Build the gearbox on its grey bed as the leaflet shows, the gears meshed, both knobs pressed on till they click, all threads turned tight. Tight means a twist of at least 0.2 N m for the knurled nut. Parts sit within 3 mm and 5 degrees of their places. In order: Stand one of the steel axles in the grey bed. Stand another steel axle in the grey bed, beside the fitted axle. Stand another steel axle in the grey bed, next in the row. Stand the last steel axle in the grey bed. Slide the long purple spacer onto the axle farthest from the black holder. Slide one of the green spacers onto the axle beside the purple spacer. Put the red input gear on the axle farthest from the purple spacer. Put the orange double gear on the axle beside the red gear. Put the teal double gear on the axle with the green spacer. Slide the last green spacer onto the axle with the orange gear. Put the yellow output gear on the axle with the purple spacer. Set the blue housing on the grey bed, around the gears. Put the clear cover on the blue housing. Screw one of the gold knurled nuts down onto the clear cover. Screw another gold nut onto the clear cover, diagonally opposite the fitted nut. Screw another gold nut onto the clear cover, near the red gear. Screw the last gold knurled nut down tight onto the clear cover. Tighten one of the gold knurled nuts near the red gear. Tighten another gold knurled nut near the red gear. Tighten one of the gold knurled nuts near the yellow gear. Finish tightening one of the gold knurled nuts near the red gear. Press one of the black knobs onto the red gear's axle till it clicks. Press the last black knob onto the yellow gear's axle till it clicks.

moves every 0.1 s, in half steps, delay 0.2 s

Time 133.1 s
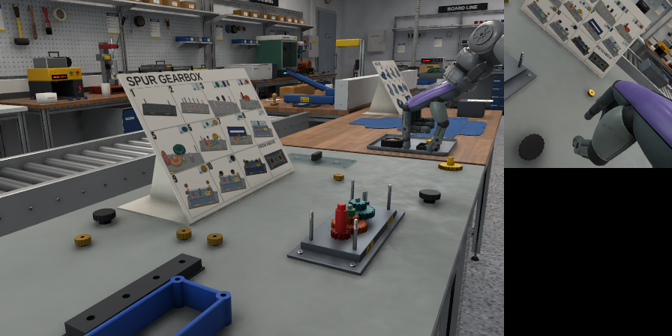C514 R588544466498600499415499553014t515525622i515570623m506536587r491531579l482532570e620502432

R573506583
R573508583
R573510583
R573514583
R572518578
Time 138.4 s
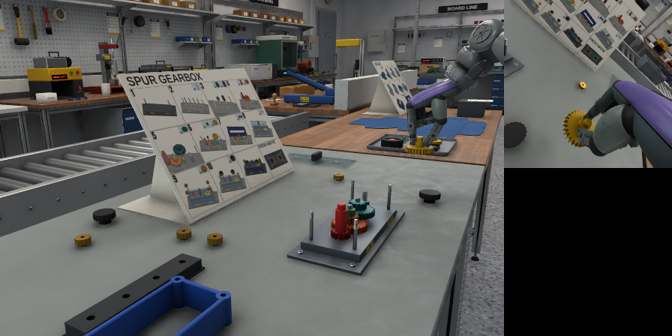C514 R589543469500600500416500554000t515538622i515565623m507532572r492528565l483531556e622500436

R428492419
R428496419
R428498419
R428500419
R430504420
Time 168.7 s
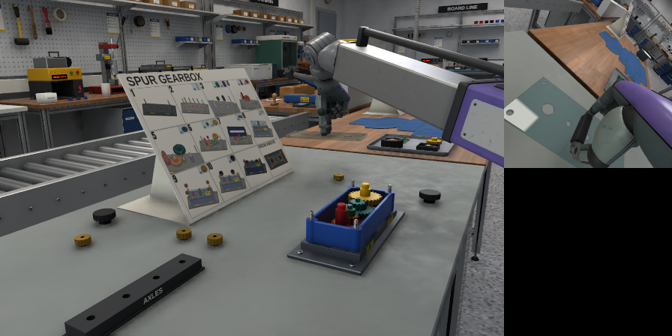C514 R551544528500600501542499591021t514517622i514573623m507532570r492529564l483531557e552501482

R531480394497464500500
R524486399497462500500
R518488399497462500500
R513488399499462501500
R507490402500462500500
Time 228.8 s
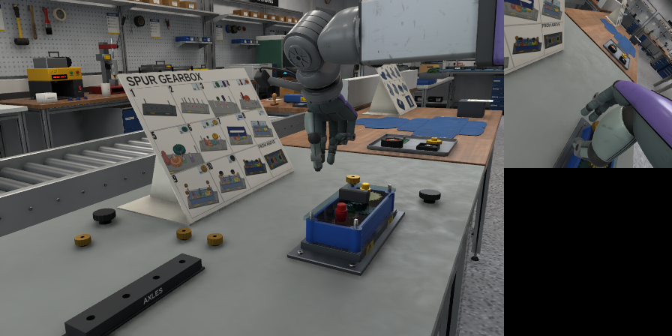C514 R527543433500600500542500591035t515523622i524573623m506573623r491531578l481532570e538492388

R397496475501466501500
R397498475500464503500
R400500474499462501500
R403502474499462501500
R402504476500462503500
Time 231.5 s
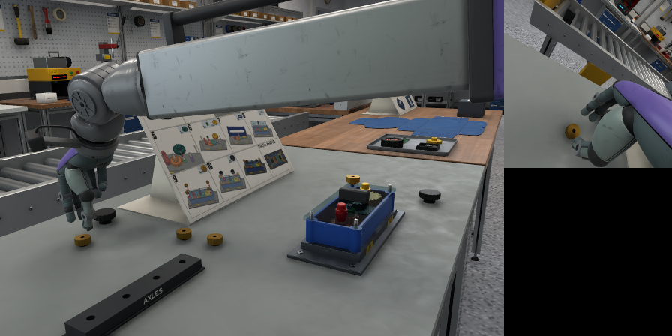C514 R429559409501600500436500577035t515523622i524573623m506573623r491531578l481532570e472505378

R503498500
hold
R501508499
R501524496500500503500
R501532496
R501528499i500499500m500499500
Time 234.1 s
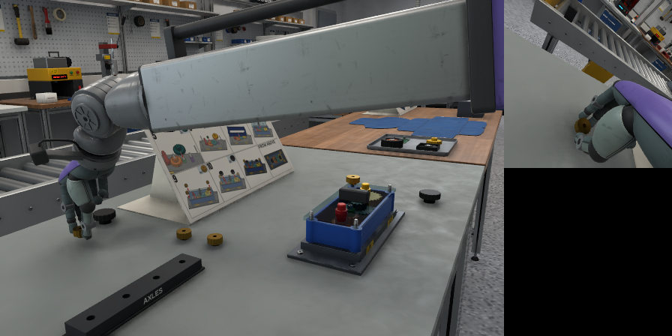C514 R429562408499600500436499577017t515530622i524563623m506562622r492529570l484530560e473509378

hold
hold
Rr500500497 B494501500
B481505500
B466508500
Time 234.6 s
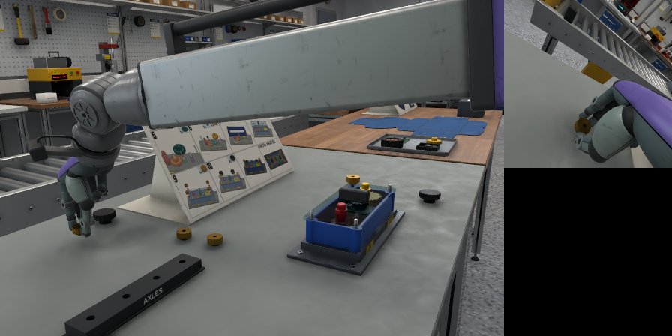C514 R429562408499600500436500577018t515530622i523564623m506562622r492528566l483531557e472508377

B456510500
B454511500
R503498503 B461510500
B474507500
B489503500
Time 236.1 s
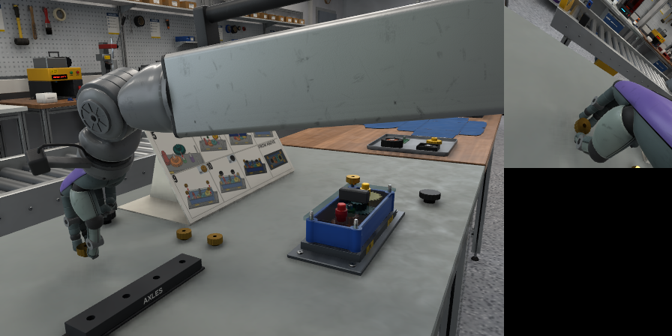C514 R441558386500600500433500575018t515530622i523564623m506562622r492528565l483531556e484507355

R593454503499468501500
R599464503499466501500t501512496i499492498r500501498
R598472504500466500500t501514496i499491498m500494498
R593478503499464499500t501514495
R591482503499464499500
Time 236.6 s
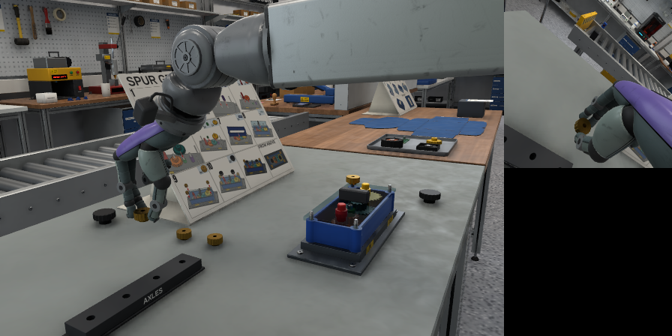C514 R463547386499600501416499554017t515530622i524563623m506561622r492528565l483531556e507496359

R592484505499464499500
R591486503499464499500
R591488503499464499500
R592490505499464499500
R592492505499466499500
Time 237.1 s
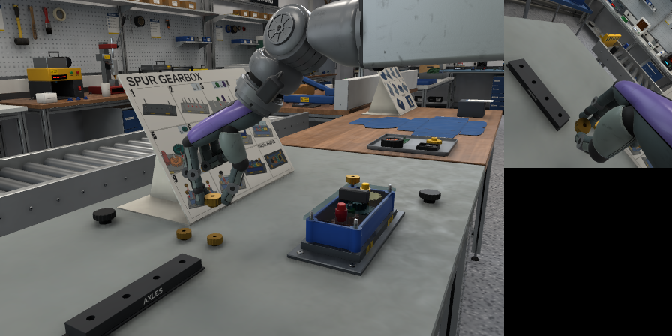C514 R487543387500600500403499524017t515531621i524564623m506561623r492529565l483531556e531492366

R593496503499466499500
R598498504499464499500
R601502504499464499500
R602506503499466499500
R599512503499470499500
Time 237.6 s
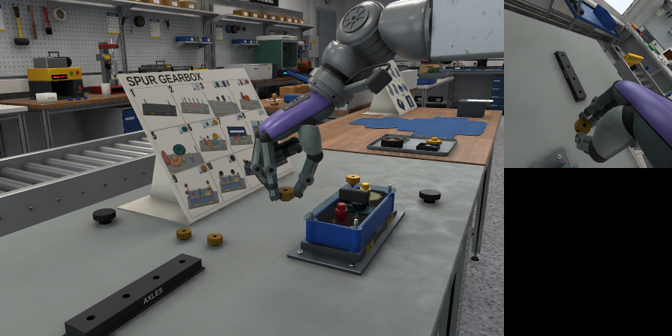C514 R512542388500600501400500492017t515531621i524564623m506561623r492529565l483531556e553491373

R589518505499474499500
R564524502499482499500
R538526500499482499500
R518518501500452497500t502511497i499492498m500495498
R507506501500416497500t502509497i499493498m500496498
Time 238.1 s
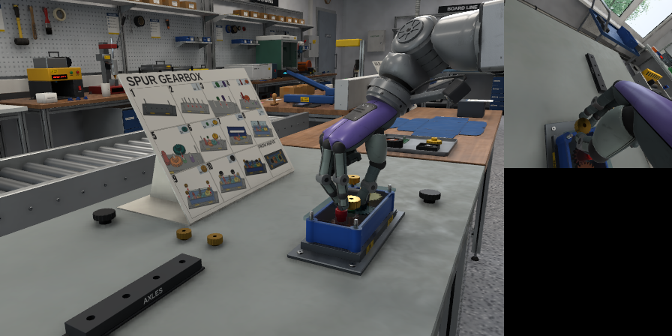C514 R533547389499600500405499469017t515531621i524564623m506561623r492529565l483531556e571494379

R501500501499400499500t502511497i499492498m500495498
R500498500499398499500t502513496m499494498
R500498500499396499500t502514495i498491498
R501498501499402499500
R500496500499438499500m500495498
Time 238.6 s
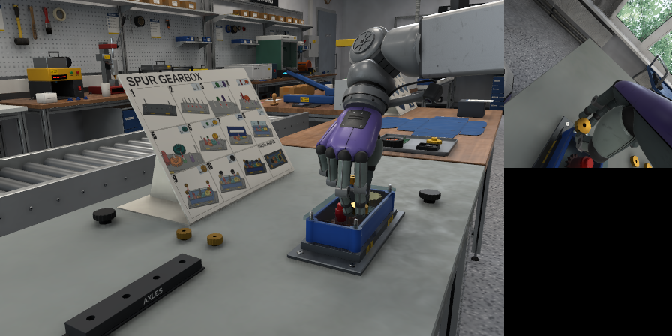C514 R535549389499600501455500411017t515531622i525564623m506561622r492529565l483531556e560496392

R500496500t501513496
R501498499500496497500
Rt501508498i499492499m500497499
hold
hold
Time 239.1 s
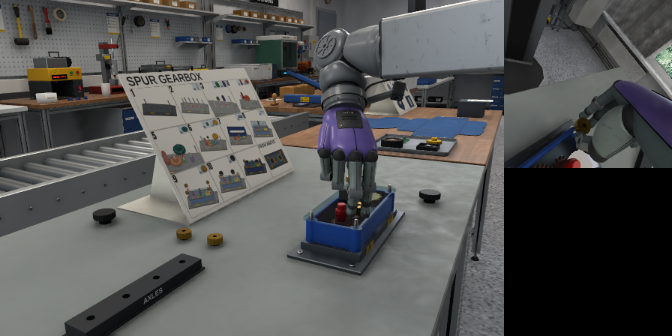C514 R534549389500600500491500400016t515531621i524564623m506561623r492529565l483531556e548496396

Rt501510497i499494499m500498499
hold
hold
R501498499
hold
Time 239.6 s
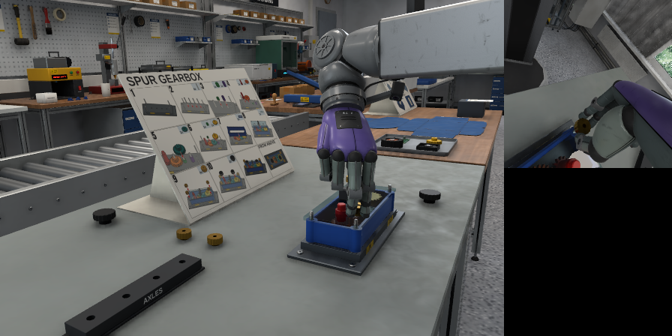C514 R534549389500600500491500400017t515530622i524563623m505561623r492529565l483531556e547497396

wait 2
R500504500
R500508500
R500510500501500501500
R501508499
R501504499
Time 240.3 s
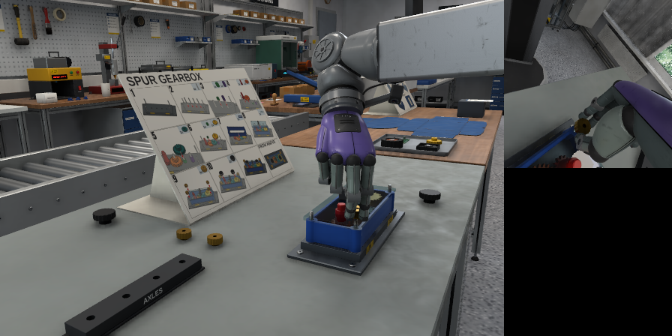C514 R534550389500600500490500400017t514530622i524563623m505561623r492529565l483531556e547498396

hold
R503498500
hold
R503498500500506500500t503511496i498493498m500497498
R503498500500544500500t503512496i498492498m500496498
R503498500499584501500
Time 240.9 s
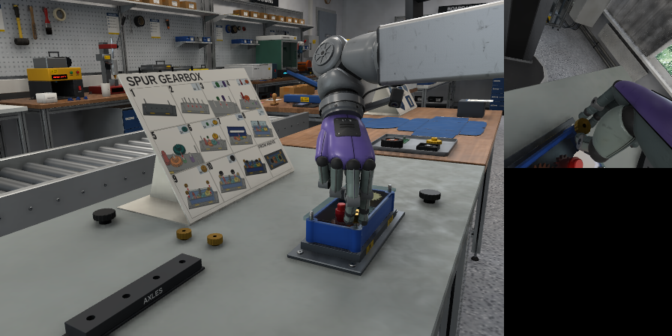C514 R534551389500600500490500401017t514530622i524563623m505561623r492529565l483531556e547499396

R504498498500602503500t502512496i499490498
R503498497501606501500t503514496m500496499
R503498497500606500500t503515495i498490498m500495499
R501498499500608503500
R501498499500608503500t505516495
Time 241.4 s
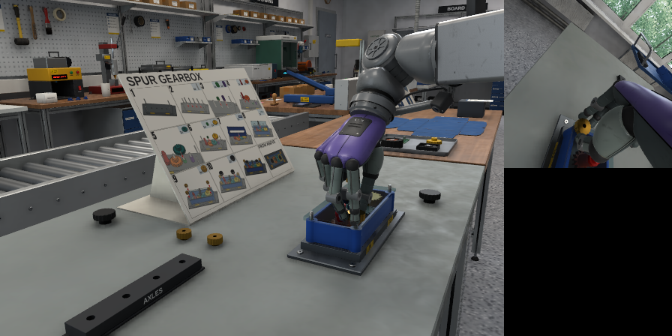C514 R534551389501600500422501437016t513530622i525562623m505560622r492529565l483531556e564498389

R501498496501608501500
R501498496503606500500
R501498496501606501500
R500498497501606501500
R498498496503604500500t506517494m501497498
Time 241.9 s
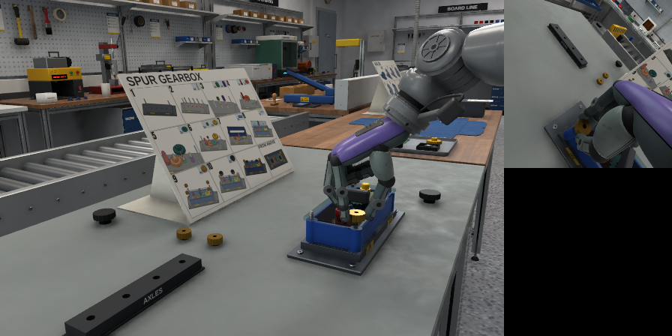C514 R534551389501600499405501531016t513530622i524562623m505560622r492529565l483531556e575498366

R498498496503600500500
R497498497503602500500
R497498497501602499500
R497498497501606499500
R496498499501606499500
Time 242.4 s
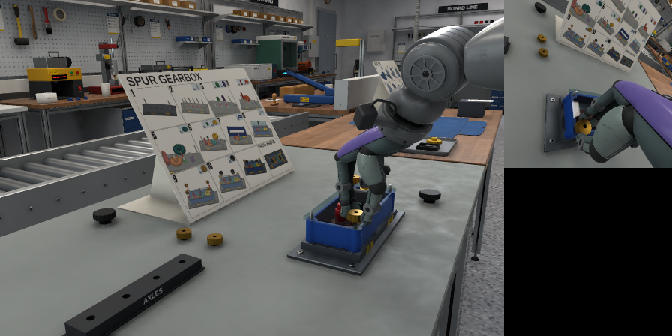C514 R535551389500600499470501595016t513530622i524562623m506561622r492529564l483531556e566498347

R496498499501608499500
R494498500501608499500t508516494m499494498
R496498502500606497500
R496498502500608497500
R496498502499606499500
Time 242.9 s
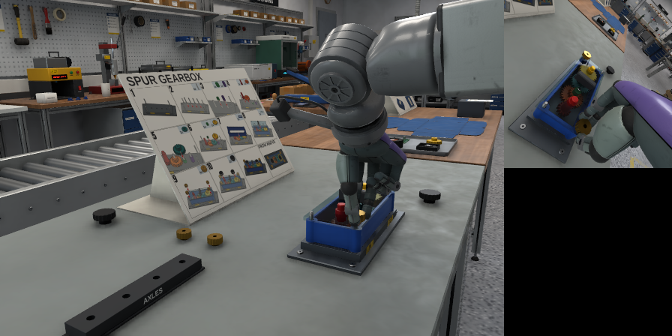C514 R534551388499600500563501578017t513531622i524562623m506562622r492529564l483531556e543498347

R497498503499608499500
R497498503499604499500t506513496i499491498m501495498
R500498503499564499500t502506498i499496499m500498499r500500499
R502500504499512499500t499500500i499500500m500501500r500500501l501500500
R503500503500458500500t500499500i500501500r499500500l499500500
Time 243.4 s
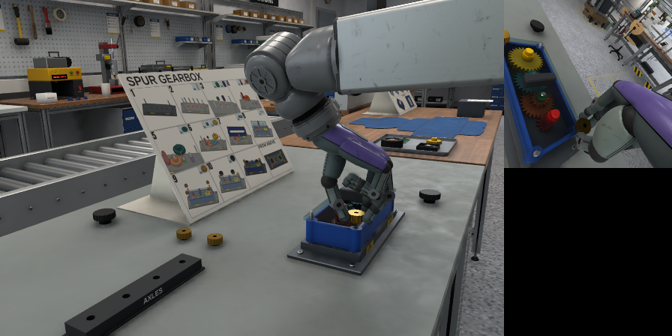C514 R534551388500600501600500495017t514531621i524563623m506562623r492529564l483531556e526499367

R501500501500416500500i500501500m500501500r500500499l499500500
R503500500500398500500t501499500i500501500m500501500r500500499l500500501
R503498500500394500500t500498500i500502500m500502500l501500500
R503498500500392500500t500495500i500506500m500506500r500500503l501500502
R503496500501392501500t501495500i500505500m501506500l500500508
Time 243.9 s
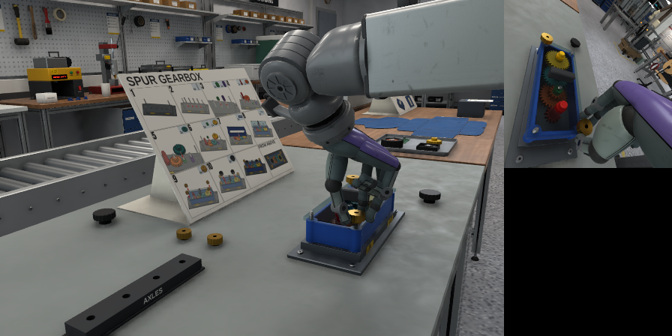C514 R534552389500600500587501550021t514529622i524565623m505564623r492529565l483531556e530499358

R501496499501394501500t501497500m501504500r499501509l500500506
R503498497503394503500t501500500l499501509
R503498497503392503500l500501505
R504498498500392503500r500501503l500501505
R503498500500396503500r500501503
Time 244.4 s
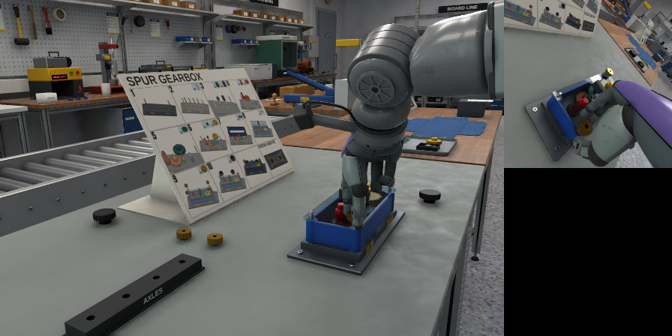C514 R534552388501600499505501600031t515524622i524570623m506570623r491529574l482531565e552498344

R503498503500398503500
R503498503500400503500i500499500r500501502l500501502
R503498503500398503500l500501502
R501498501499398504500l500501502
R500496500497396503500l500500502
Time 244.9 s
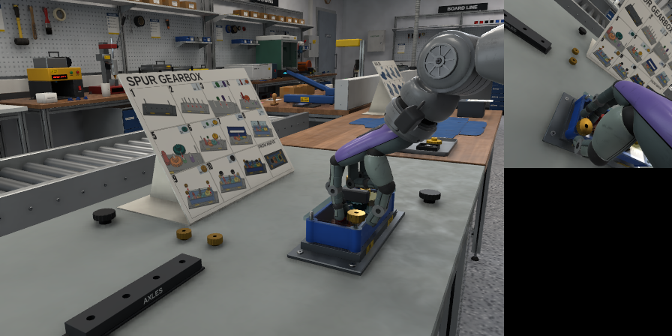C514 R534552388502600500421501562030t515525622i524570623m506570623r491531578l482532568e572498352

R500496500497394503500
R501498501497392503500l500500501
R501498501497392500500
R500496500497392500500
R500496500497394500500
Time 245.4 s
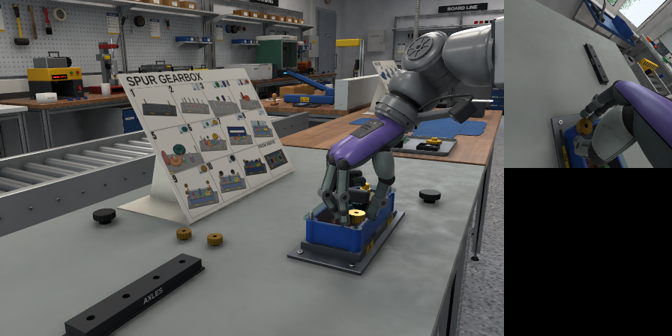C514 R535552389500600502405500470030t515525622i524569623m506570623r491531578l482532570e573499376

R500498500496392499500i500498500m500499500
R500498500497392497500t500503500i500494500m500496500
R500498500499394499500t500504500i500493499m500495500
R501496499499420499500t500504500i500493499m500495500
R501496499497462497500t500504500i500499500m500495500
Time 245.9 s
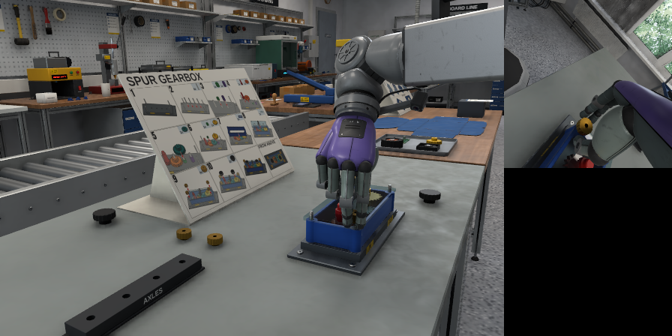C514 R534552389499600501473501404026t515526622i524566623m506568623r491531578l482532570e555499394

Rt500504500m500495500
Rt501500500m500499500
Rt501506498i499495499m500497498r500500498l500500499
R503498500500528500500t501508497i499494498m500495497r500499496l501499496
R503498500500570500500i499495499l502499496
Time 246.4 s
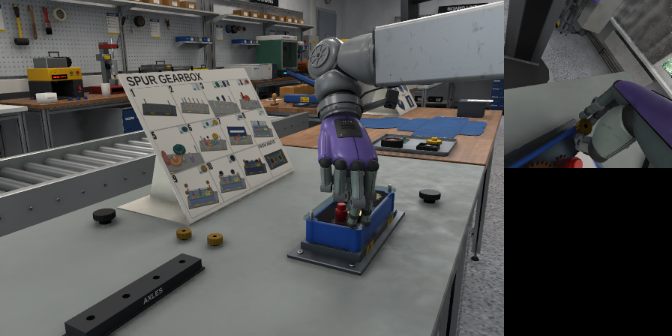C514 R534552389500600500499500400021t515529622i524565623m506564624r491531578l482532570e546499396

R503498500500598500500t501508498i499495499r500499496l502500496
R503498500500608500500t501510497i499494499m500494498r500499496l502500496
R503496500500610503500t501511497i499493499m500493498r500499496l501499496
R501496499500610503500t502513496i499492498m500492497r500499496l501499496
R501498499501610501500t502515495i499491498m499492497r500499496l500499496
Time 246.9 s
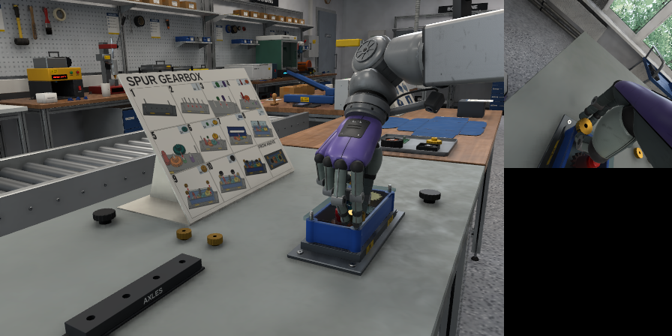C514 R534552389501600500432501426018t515530621i524564623m506563623r492530573l484531564e561499392

R501498499501610501500i499492498r500499496
R504496498501610501500r500499496l500500498
R501496499501608501500r500499496l500501498
R501498499503608500500
R501498499503606500500r500500496
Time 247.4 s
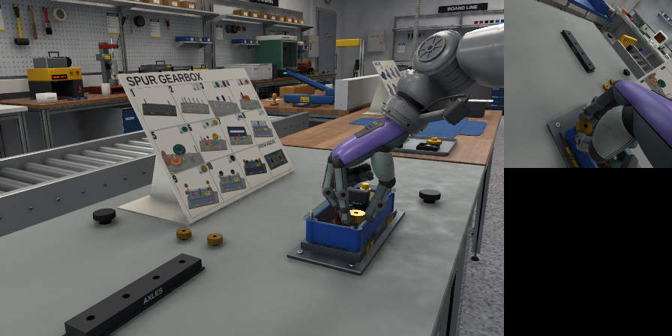C514 R534552389501600499402501518018t514530621i524563623m506563623r492528568l483530559e575498369

R501496499503602500500
R501496499503600500500
R501498499503602500500
R500498500503606500500
R500496500501608499500
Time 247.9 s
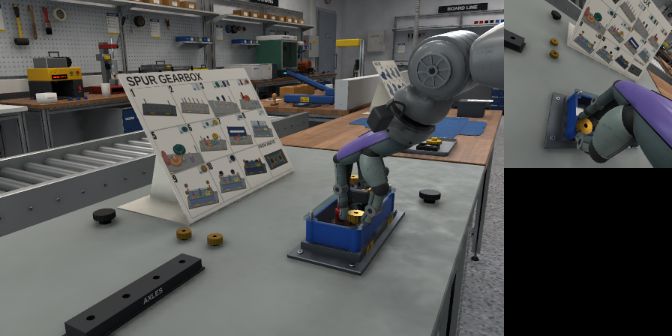C514 R535552388500600499458501591017t514531621i524563623m506562623r492528565l483531557e568498348

R500496500501610499500
R501496501501610499500
R501496501500610497500
R501496501500608497500t504515495i498492498r500501498
R501496501500610497500
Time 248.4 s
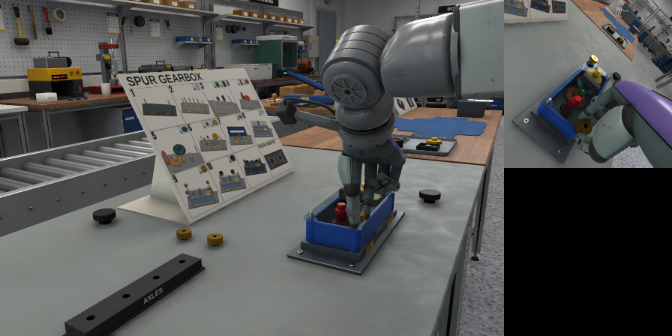C514 R534552388498600500553501585017t514531621i524563623m506562623r492528565l483531557e546498346

R501496501499610499500
R501496501497610500500
R501496501497590497500t503509497i499495499m500496498
R501496501497540497500t500501500i500499500m500499500r500499500
R503498500499486499500t500499500i500501500m500501500r500499500
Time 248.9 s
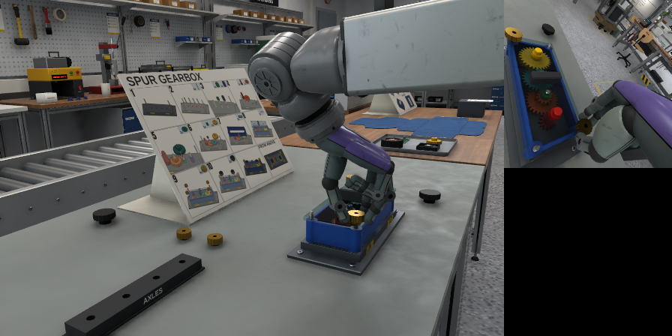C514 R534552388499600501600501503017t514531621i524563623m505563623r492529564l483531557e527499365

R503498500500436500500r499500500
R503498500500406500500t500499500i500501500r500501500
R503498500500396500500i500501500m500501500
R501496499500392500500t500496500i500504500m500504500r500500499
R501496499501392501500
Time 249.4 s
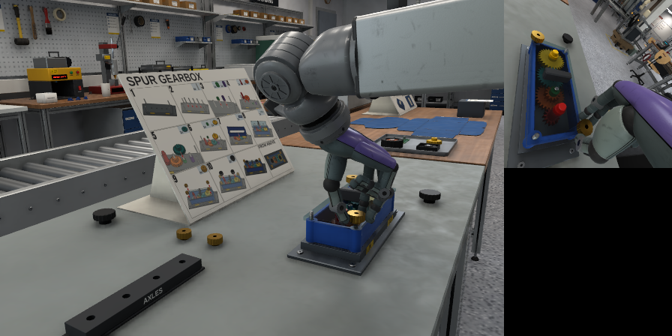C514 R534552389500600500591500542021t514528622i524564623m505564623r492529565l483531557e529499360

R504498498501392501500
R504498498501394501500t500499500i500502500m500502500r500501506l500499504
R503498500503392503500m501502500r499501507l500500504
R503498500502392504500t501500500r499501505l499501509
R504496498500394503500i500501500r499502507
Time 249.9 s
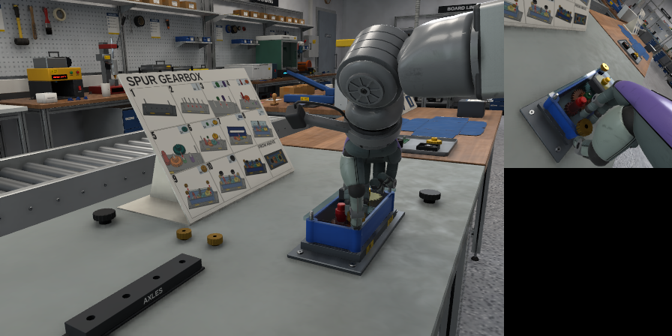C514 R534552389501600499515501599029t514525622i524568623m505569623r492529568l483531559e549498345

R503496500500396503500r500502506
R503496500502398504500r500501503
R503498503502400504500r500500502l500501504
R503498503500398503500l500501504
R501498501499396501500
